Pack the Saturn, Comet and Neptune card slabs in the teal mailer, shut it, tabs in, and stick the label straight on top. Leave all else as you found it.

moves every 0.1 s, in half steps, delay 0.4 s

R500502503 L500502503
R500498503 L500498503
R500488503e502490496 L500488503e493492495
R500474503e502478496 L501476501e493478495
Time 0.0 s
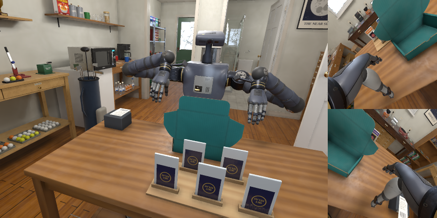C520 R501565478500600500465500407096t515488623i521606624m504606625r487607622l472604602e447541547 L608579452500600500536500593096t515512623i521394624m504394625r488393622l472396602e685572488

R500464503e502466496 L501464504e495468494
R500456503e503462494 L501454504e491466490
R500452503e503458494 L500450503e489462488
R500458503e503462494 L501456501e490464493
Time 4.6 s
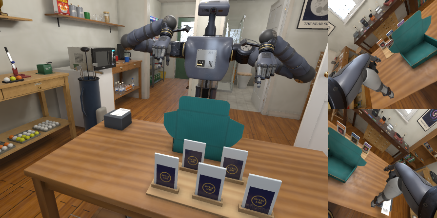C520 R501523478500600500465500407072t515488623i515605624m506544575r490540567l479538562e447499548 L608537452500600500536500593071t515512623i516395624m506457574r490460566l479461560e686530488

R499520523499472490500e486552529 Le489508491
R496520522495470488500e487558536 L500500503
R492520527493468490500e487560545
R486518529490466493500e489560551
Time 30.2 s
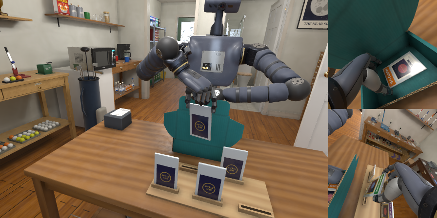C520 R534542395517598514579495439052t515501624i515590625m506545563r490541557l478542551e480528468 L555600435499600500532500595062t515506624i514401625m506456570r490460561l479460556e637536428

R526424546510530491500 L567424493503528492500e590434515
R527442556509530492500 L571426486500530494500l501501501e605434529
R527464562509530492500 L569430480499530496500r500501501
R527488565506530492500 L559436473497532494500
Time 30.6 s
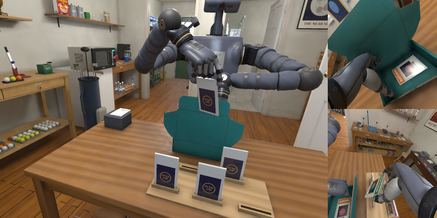C520 R538521400529594518563495422052t514501624i515590625m506545563r490542556l478542551e478521468 L562582435503600502542497591069t515510623i515396624m506456574r490459565l478460559e647523427

R525510566505530493500 L547442465496532493500
R523536566505530493500 L536448459495530494500
R521554565505532493500 L526452454495530494500
R521572562503534494500 L515458445493532495500
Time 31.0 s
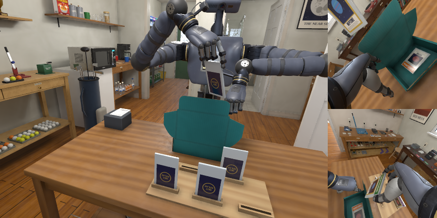C520 R544513411537592516546497411052t514501624i515590625m506545563r490542556l478542551e474520470 L576568431506600501559496581069t515511623i515396624m506456574r490460566l479461560e664513432

R519582556503534494500 L504466439493532495500
R516592547504534496500 L494472435492534497500e497482500
R514598542503534497500 L482478430490534495500e484484488
R510602534502534496500t502520500r499501500 L469486425489534497500
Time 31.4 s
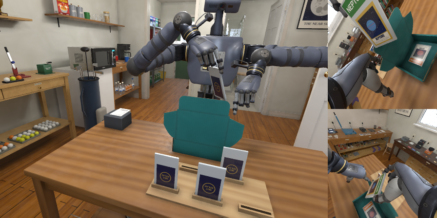C520 R550524427544589506520497402052t514501624i515590625m506545563r490542556l478542551e466529479 L583556420510599494578496563069t515511623i515396624m506456574r490460566l479461560e678505441

R509604527502534496500 L461494422489534497500
R508600520502534496500 L452500422487534498500
R506594516502532496500 L447506421487534498500
R504576510501524499500 L442512423487532498500
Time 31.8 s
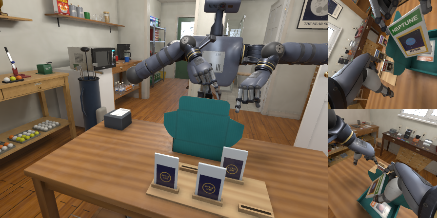C520 R553544435548588496495498400052t514501624i515590625m506545563r490542556l478542551e465543486 L579551405510598485591497542069t515511623i515396624m506456574r490460566l479461560e675503439

R501552507501518499500 L440520425486532499500e431512466
R500526503 L438526429486530499500
L438530435486530499500
L439532439487528501500
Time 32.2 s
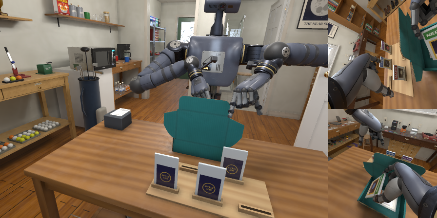C520 R555564439548587486472500404052t515501624i515590625m506545563r490543556l478542551e468556493 L568552388507596474598498518069t515511623i515396624m506456574r490460566l479461560e662505431

R500500500 L443536444486526502500
L447538451486526502500
R500500500 L451540458486526502500
L460540466484524504500
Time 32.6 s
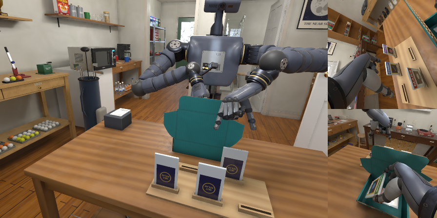C520 R555568439548586484468500405052t515501624i515590625m506545563r490543556l478542551e469558495 L554558373500594465600499496069t515511623i515396624m506456574r490460566l479461560e646510426

L469538472486522505500
L481528482488518505500
L489520491490512504500
hold
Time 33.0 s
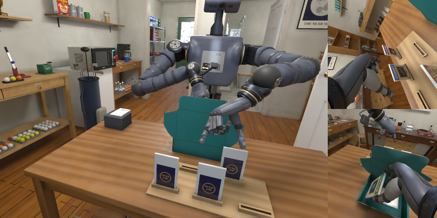C520 R555568439548586484469500405052t515501624i515590625m506545563r490543556l478542551e469558495 L543566363491590457598499478069t515511623i515396624m506456574r490460566l479461560e632519424

hold
hold
L500500500
R500502500
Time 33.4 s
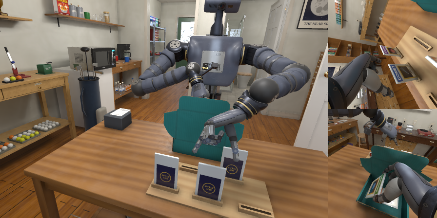C520 R555568439548586484469500405052t515501624i515590625m506545563r490543556l478542551e469558495 L539571360484586452595500469069t515511623i515396624m506456574r490460566l479461560e628524425

R499512499
R499526496
R497548494500502500500e493512522
R495566491e492516529
R495572491500500503500e494518529
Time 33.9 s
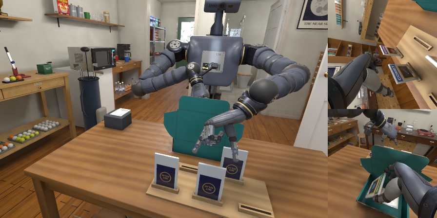C520 R555569439548586484469500405052t515501624i515590625m506545563r490543556l478542551e469559495 L539571360484586452595500469069t515511623i515396624m506456574r490460566l479461560e628524425

R492570494500500506500
R487556498504500513500 L500508500
R481542503506500521500 L500518500500502500500
R479532506510500529500 L499534499
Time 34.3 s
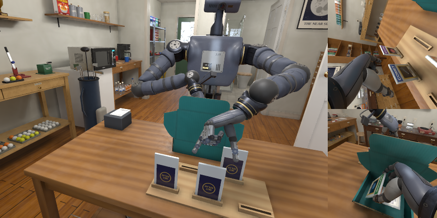C520 R554580437547587484468500405052t515501624i515590625m506545563r490543556l478542551e468561499 L539571360484586452595500469069t515511623i515396624m506456574r490460566l479461560e628524425

R477530508513500535500 L499544499500502500500e489518502
R477532508511500536500 L497546500
R479534506511500536500 L500536500t500492501i500504501
R481538506510500532500e518496475 L500524500t500484501i500512501
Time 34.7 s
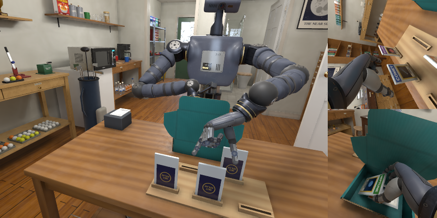C520 R550592437534593488468500405052t515501624i515590625m506545563r490543556l478542551e469563501 L539575360484586452595500468069t515511623i515396624m506456574r490460566l479461560e627526425

R481542506509500527500e514498482 L500512500i500512501
R483544505506500519500e507504496 Lt500488500i500512500
R486542505504500510500e503506506 Lt500499500i500501500
R490534504 Lt501492501i500507501m500500499r500500499l500499499
